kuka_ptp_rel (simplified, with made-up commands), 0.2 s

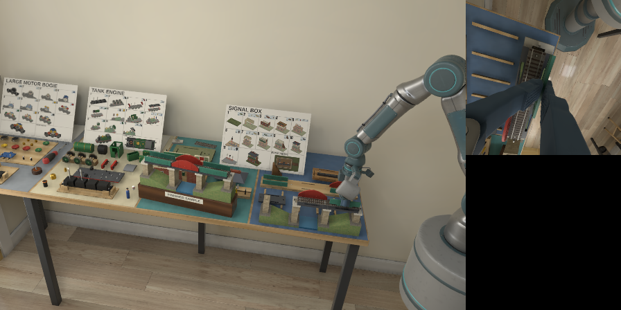R joints -40 27 126 5 29 -33, 347 282 151, -5 2 -100, -93 37 5, 3. Torso joints 248. Base. Camera -775 1023 1102, 83 -21 -52, -22 -98 5

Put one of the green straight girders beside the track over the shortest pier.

PTP_REL {A1 -0.04, A2 0.36, A3 -0.06, A4 0.04, A5 -0.30, A6 -0.01}
GRIP(0.0)
